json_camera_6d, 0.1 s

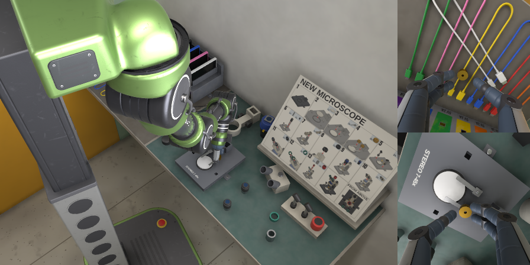R 73 87 1489, 0 62 79, 20 -77 61, 25, tips 0 -22 145, 12 20 147, -12 21 147. L -318 -273 1787, 1 63 78, -90 -34 28, 33, tips 0 26 146, 12 -24 146, -12 -25 147. Base. Camera 1991, 0 -63 -78
{"right": {"position": [0.073, 0.087, 1.489], "rotation": [-0.980, -0.157, 0.126, 0.201, -0.770, 0.606], "gripper": 0.025, "thumb": [0.000, -0.022, 0.145], "index": [0.012, 0.020, 0.147], "middle": [-0.012, 0.021, 0.147]}, "left": {"position": [-0.318, -0.273, 1.787], "rotation": [-0.443, 0.699, -0.561, -0.897, -0.341, 0.283], "gripper": 0.033, "thumb": [0.000, 0.026, 0.146], "index": [0.012, -0.024, 0.146], "middle": [-0.012, -0.025, 0.147]}, "base": [0.000, 0.000, 0.000]}

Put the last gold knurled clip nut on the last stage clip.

{"right": {"position": [0.074, 0.087, 1.489], "rotation": [-0.907, 0.333, -0.258, -0.421, -0.710, 0.565], "gripper": 0.025, "thumb": [0.000, -0.022, 0.146], "index": [0.012, 0.021, 0.147], "middle": [-0.012, 0.020, 0.147]}, "left": {"position": [-0.318, -0.273, 1.787], "rotation": [-0.443, 0.699, -0.561, -0.897, -0.341, 0.283], "gripper": 0.033, "thumb": [0.000, 0.026, 0.146], "index": [0.012, -0.024, 0.146], "middle": [-0.012, -0.025, 0.147]}, "base": [0.000, 0.000, 0.000]}
